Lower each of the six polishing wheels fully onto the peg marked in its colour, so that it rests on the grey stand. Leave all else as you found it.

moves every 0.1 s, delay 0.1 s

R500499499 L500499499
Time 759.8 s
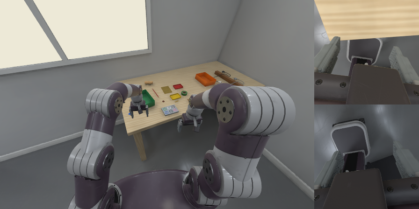C545 R545639336500600501599500512094e543537283 L468648369500600501599500513094e458558309

R500498499 L500498499
R499494499e500495501 L500494499e500495500
R499488499e500488501 L499488499e500489500
R500483499e500483501 L499482499e500483501
R500478499e500480500 L500478499e500480500
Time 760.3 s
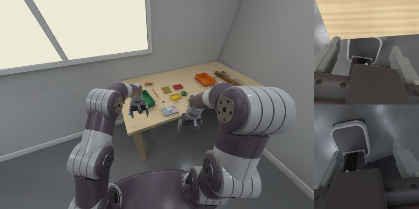C545 R545638336500600501599500512094e543537282 L468648369500600501599500513094e458558308

R499473499e500478497 L500474499e500478499
R499474499e500478498 L500474499e500478499
R500476499e500478499 L499475499e500478500
R500478499e500478501 L499477499e500479500
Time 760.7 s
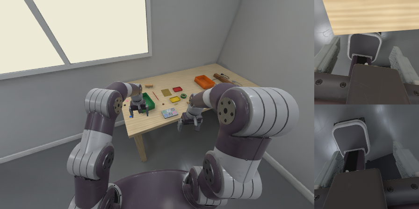C545 R545637336500600501599500512094e543536282 L468646369500600501599500513094e458557308

R500478499e500479501 L500478499e500479500
R499478499e500479500 L500478499e500479500
R499479499e500479501 L500479498e500480501
R500478499e500479501 L499478499e500480500
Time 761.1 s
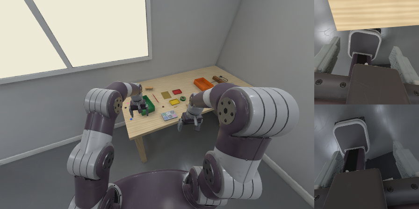C545 R545637336500600501599500512094e543536281 L468646369500600501599500513094e458557308

R500479498e500479501 L499479499e500480501
R500479498e500479501 L500479499e500480501
R499478499e500479501 L500478499e500479501
R499478499e500479501 L500478499e500479501
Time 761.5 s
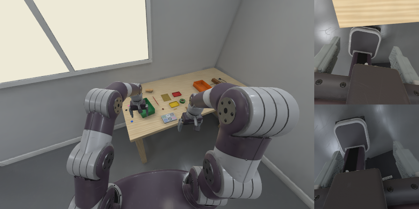C545 R545637336500600501599500512094e543536282 L468646369500600501599500513094e458557308

R500477499e500478500 L499477499e500479500
R500478499e500479501 L499478499e500479500
R500478499e500479501 L500478499e500479500
R499478499e500479501 L500478499e500479500
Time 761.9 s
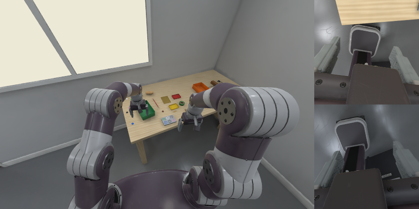C545 R545637336500600501599500512094e543536282 L468646369500600501599500513094e458557308

R499479499e500479501 L500479499e500480500
R499480499e500480501 L499480498e500480501
R500484499e500480504 L499483498e500481502
R500489498e500485504 L499489499e500487502
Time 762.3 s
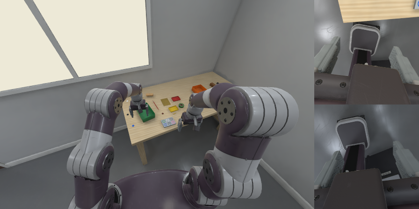C545 R545637336500600501599500512094e543537282 L468646369500600501599500513094e458557308

hold
hold
hold
L500498498
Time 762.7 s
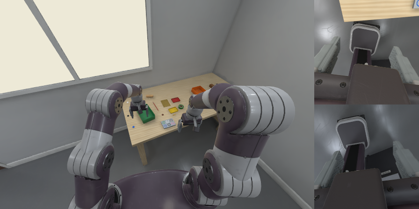C545 R545639336500600501599500512094e543537283 L468648369500600501599500513094e458558309

hold
hold
B502503500
B505510500
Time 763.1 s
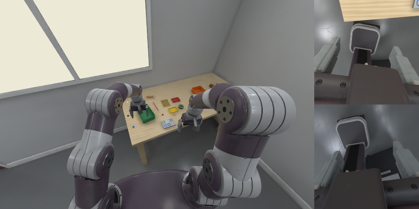C545 R545638336500600501599500512094e543537283 L468648369500600501599500513094e458558309

B509517500
B513525500
B517532500
B521538500
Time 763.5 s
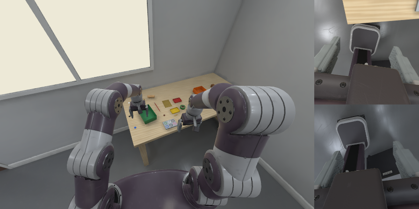C545 R544639336499600501599500512094e541537283 L467648369499600501599501513094e456558309

B524544500
B527549500
B529554500
B531558500
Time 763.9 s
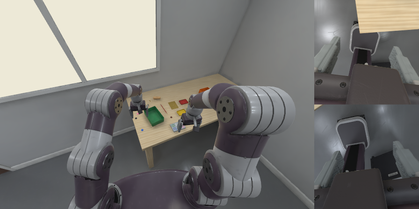C545 R544639336500600501599500512094e542537283 L468648369499600501599500513094e457558309

B533561500
L498499499 B534562500
B534563500
B534564500
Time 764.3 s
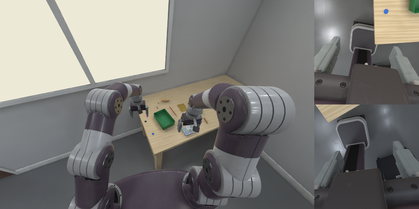C545 R545638336500600501599500512094e543537283 L468648369500600501599500513094e458558309

B533563500
B532560500
B531558500
R501499499 B529555501
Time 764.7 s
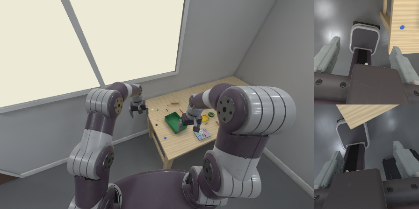C545 R545638335500600501599500512094e543537282 L468648369500600501599500513094e459558308

B527550501
B524544500
B521538500
B518532500
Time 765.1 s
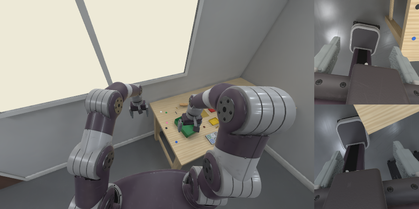C545 R545638336500600500599500512094e544537282 L469648369500600501599500513094e459558308

B514525500
B509518500
B505511500
B504504499
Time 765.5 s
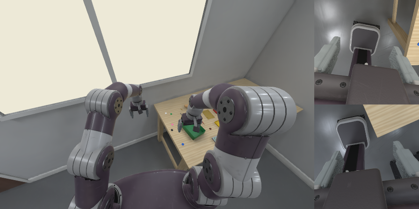C545 R545638335500600500599500512094e544537282 L469648369500600501599500513094e459558308

B510501497
B522502494
B535503491
B546504488
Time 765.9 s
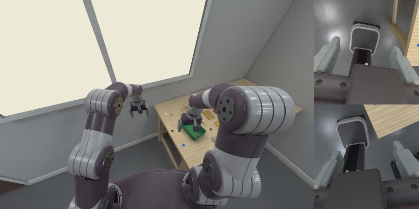C544 R544638337500600501599500512094e542537286 L468647370499600501599500513094e457558312

B553505486
B556506485
B555505485
B550505486
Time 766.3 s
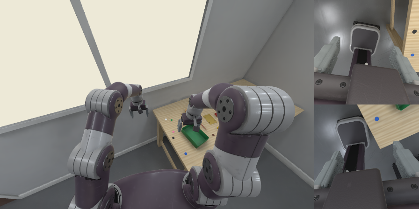C545 R545639336500600500599500512094e543537282 L468648369500600500599500513094e458558308

B542504488
B532503491
B520502495
hold
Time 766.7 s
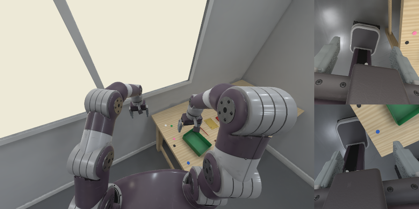C545 R545638335500600500599500512094e543536280 L468648368500600500599500513094e458557306

hold
hold
hold
hold
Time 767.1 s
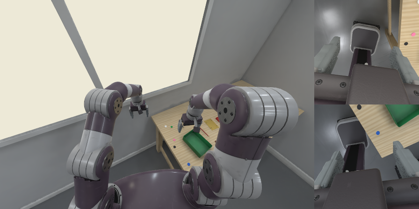C545 R545638335500600501599500512094e543537282 L468647369500600501599500513094e458557309

hold
hold
hold
hold
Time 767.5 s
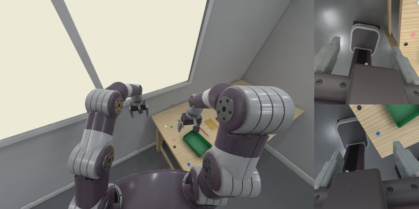C545 R545639336500600500599500512094e543537282 L468648369500600500599500513094e458558308

hold
R499509500
R497521502
R496534504500502500500
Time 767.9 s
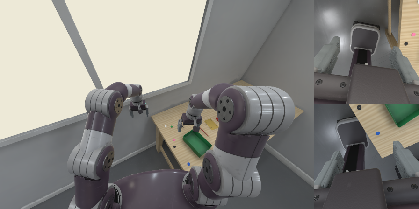C545 R545640336500600501599500512094e543537284 L468648369500600501599500513094e458558309

R495544504500504500460
R494550503501505500460
R494552504501504500460
R495553504501504500475
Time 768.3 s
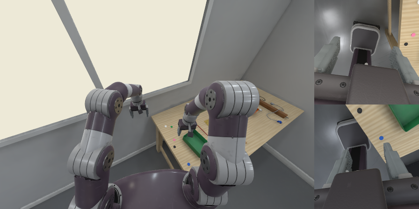C545 R543658338500600500600500507054e542544298 L468648369500600501599500513094e458558308

R495552504501505500500
R494553504501505500500
R494553505501505500500
R494552505501505500500
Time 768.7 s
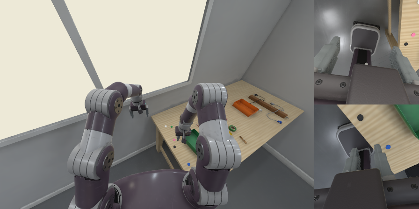C545 R541681341500600499600500501029e541559317 L468648369500600501599500513094e458558308

R494550504501504500500
R495544503501504500500
R496537503502505500500
R497526502501505500500
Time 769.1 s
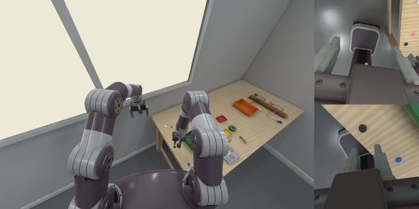C545 R538702343500600499600500494029e539577329 L468648369500600501599500513094e458558308

R498517501501504500500
R499508500501503500500
hold
hold
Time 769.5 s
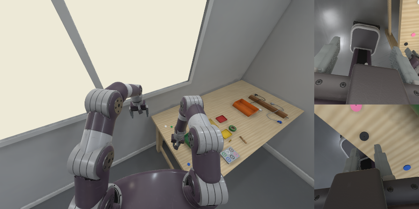C545 R538711344500600500599500488029e538585333 L468648369500600501599500513094e458558308

hold
hold
R500498499
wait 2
R499499498
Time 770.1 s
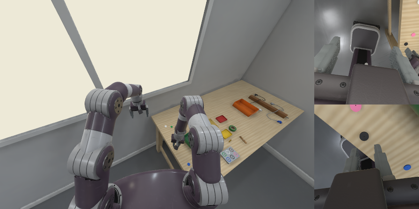C545 R538711344500600500599500487029e538585333 L468648369500600501599500513094e458558308

hold
hold
R499507501
R498515503
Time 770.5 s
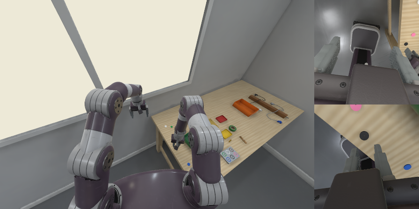C545 R537711344500600500599500487029e538585333 L468648369500600501599500513094e458558308

R497519503
R498519503
R499519502e498519513 Le500501500
R500518500e499517512
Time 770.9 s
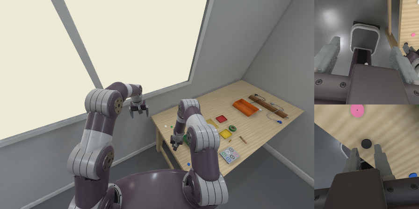C545 R537719345500600499599500487029e537593335 L468648369500600501599500513094e458558308

R500514499e499514507
R500509499
hold
hold
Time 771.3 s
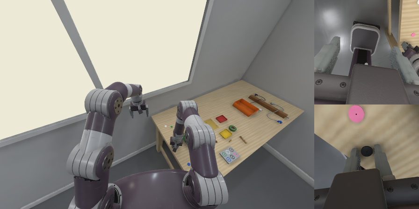C545 R537725345500600500599500487029e537598338 L468647369500600501599500513094e458558308

R499499499
hold
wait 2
R500499499500500500497
hold
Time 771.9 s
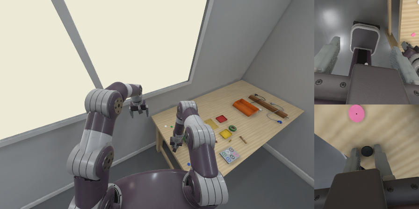C545 R537725345500600500599500487029e537599339 L468647369500600501599500513094e458558308

hold
R500499499500500500497
hold
R500499499500500500497
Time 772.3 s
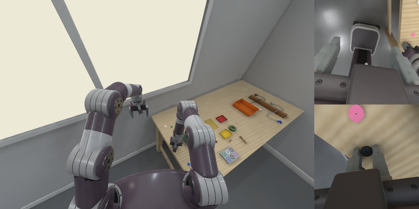C545 R537725345500600500599500487023e537599339 L468647369500600501599500513094e458558308

hold
R499499499500500500497
hold
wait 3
R501489499500500500504
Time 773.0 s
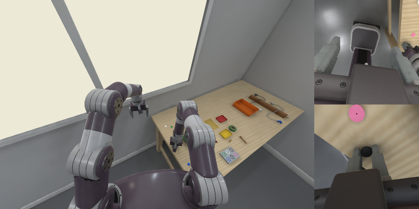C545 R537725345500600500599500487021e537599339 L468647369500600501599500513094e458558308

R502478499
R507465498e508468486 Le500500501
R516458496
R529460493500500500500
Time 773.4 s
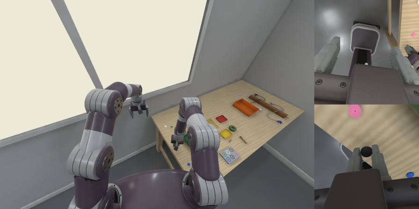C545 R539714345500600500599500487021e539591336 L468648369500600501599500513094e458558308

R541469492
R549482491
R553492490
R554496490
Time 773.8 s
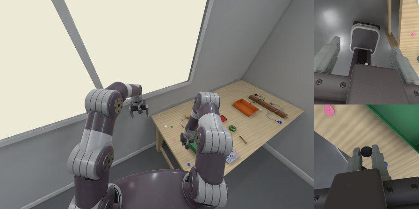C545 R557703342500600500599500488021e552578330 L468647369500600501599500513094e458558308

R554498490
R555499490
R555499490
R555499490
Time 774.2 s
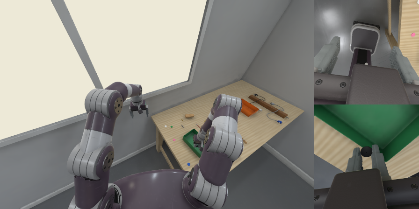C545 R580703337499600500599500487021e571578325 L468648369500600501599500513094e458558308

R555499489
R555499489
R555499489
R555500489
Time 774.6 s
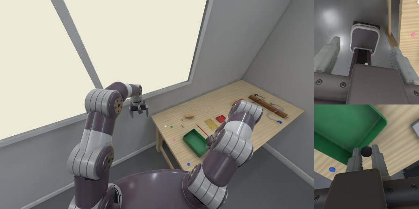C545 R603703333499600500599501487021e586580317 L468648369500600501599500513094e458558308

R555500489
R556499489
R555500488
R554503489
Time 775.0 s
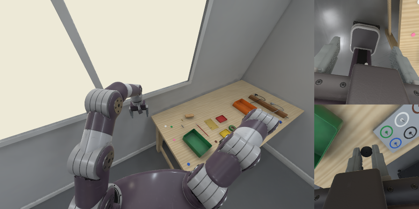C545 R627703329500600500599500488021e598585309 L468648369500600501599500513094e457558308

R551508490
R539518492
R525525494
R512523496
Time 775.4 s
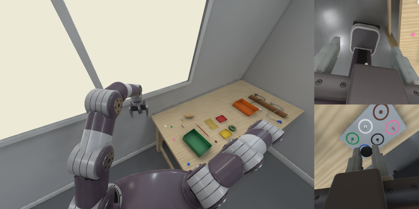C545 R645708326499600499599501487021e607595304 L468647369500600501599500513094e457558308

R504517498
R499509499
hold
hold
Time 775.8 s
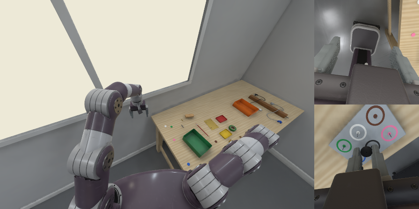C545 R647715325500600500599500487021e609604303 L468648369500600501599500513094e457558308

hold
R503499496
R505500494
R505501494
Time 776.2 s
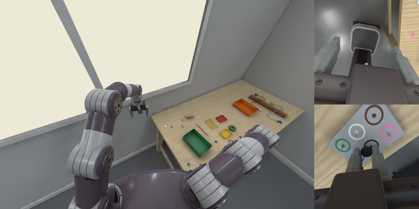C545 R648715324500600500599499488021e609604303 L468648369500600501599500513094e457558308

R504501495
R503501497
R501502498
R500502498
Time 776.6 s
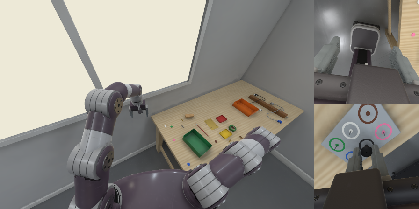C545 R650716323500600500599500487021e610605302 L468647369500600501599500513094e457558308

R500502499
R499501499
hold
hold
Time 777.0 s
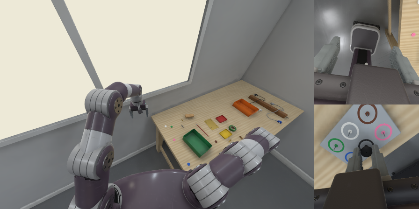C545 R650716323501600500599499488021e611606302 L468648369500600501599500513094e458558309

R498500500
hold
hold
R499498500
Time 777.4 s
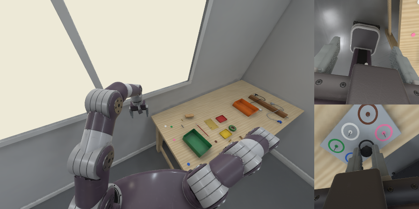C545 R650717323501600500599499487021e610606302 L468648369500600501599500513094e457558308

hold
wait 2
R499499499
hold
R499502499
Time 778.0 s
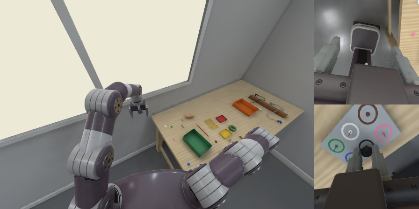C545 R650717323501600500599499487021e610606302 L468648369500600501599500513094e457558308

R499504499
R499506499
R499507499
R499505499
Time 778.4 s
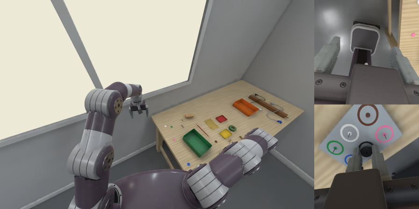C545 R650719323500600499599500487021e610608302 L468648369500600501599500513094e457558308

R499503499
hold
hold
hold
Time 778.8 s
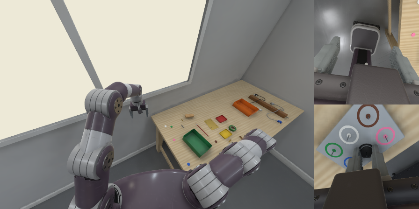C545 R650721323501600500599499487021e610610302 L468648369500600501599500513094e457558308

hold
R499499499500500500510
R499499499500500500507
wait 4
R499488499
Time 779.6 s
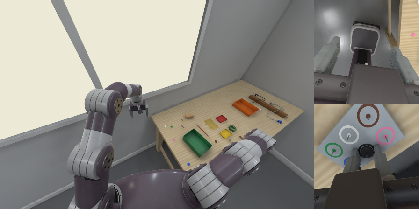C545 R650721323500600499599499487028e610610302 L468648369500600501599500513094e457558308

R498477499
R490465498
R478460496
R464467494
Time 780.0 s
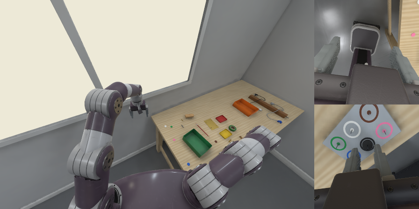C545 R648713323501600500599499487028e609601302 L468648369499600501599500513094e457558308

R452478492500500501500
R446489492
R444496492
R443499491
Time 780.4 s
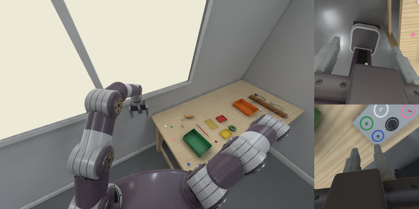C545 R630703321501600500599499488028e602585303 L468648369500600501599500513094e457558309

R443499491
R442498491
R442498491
R443499491
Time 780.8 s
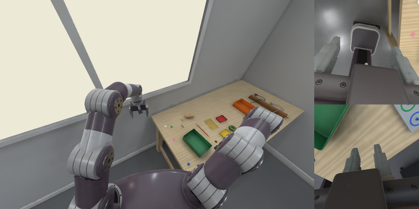C545 R607703318501600500599499488028e593578307 L468648369500600501599500513094e457558308

R444499491e477497519 Le500500499
R444499490
R444500491
R444504491
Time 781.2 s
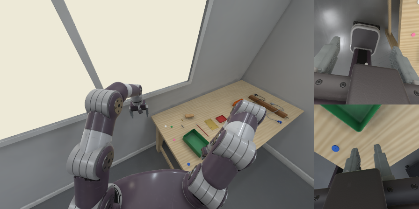C545 R583703315501600500599499488028e582576314 L468648369500600501599500513094e458558308

R449509491
R461518492
R476526495
R488524497
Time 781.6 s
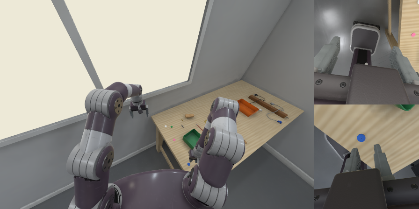C545 R563707312501600500599499488028e568582324 L468648369500600501599500513094e458558308

R495517498
R498509499
hold
hold
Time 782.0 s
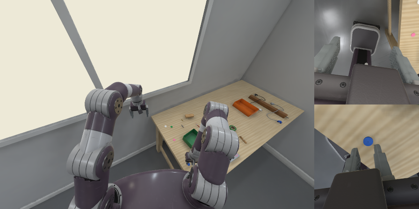C545 R560716311500600500599500488028e566591328 L468648369500600501599500513094e458558308

hold
R501507499
R503515498
R502518498
